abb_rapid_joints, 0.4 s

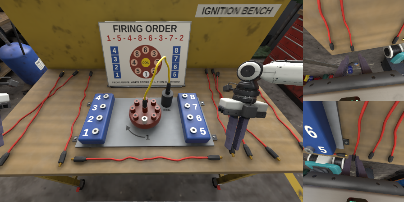R joints 101 53 -123 98 121 -91 40, 311 -289 44, -59 7 -80, -8 -100 -4, 16. L joints 109 66 -131 74 105 -110 0, 304 533 83, -64 2 -76, -3 -100 0, 38. Torso joints 374. Base. Head 0 50. Camera 147 0 489, 64 0 -77, 0 -100 0
T_ROB_R: MoveAbsJ [101.4,52.8,-123.4,98.1,120.8,-90.6,40.3], vmax, fine, tool0;
T_ROB_R: g_MoveTo 16.2;
T_ROB_L: MoveAbsJ [108.7,66.1,-131.2,73.7,104.8,-109.7,0.2], vmax, fine, tool0;
T_ROB_L: g_MoveTo 37.9;
Set_torso [374.2];
Set_base [0.0,0.0,0.0];
Set_head [0.0,50.1];

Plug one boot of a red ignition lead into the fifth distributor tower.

T_ROB_R: MoveAbsJ [109.3,65.8,-117.9,118.4,111.2,-83.5,35.3], vmax, fine, tool0;
T_ROB_R: g_MoveTo 0.0;
T_ROB_L: MoveAbsJ [108.8,66.1,-131.2,73.8,104.8,-109.7,0.3], vmax, fine, tool0;
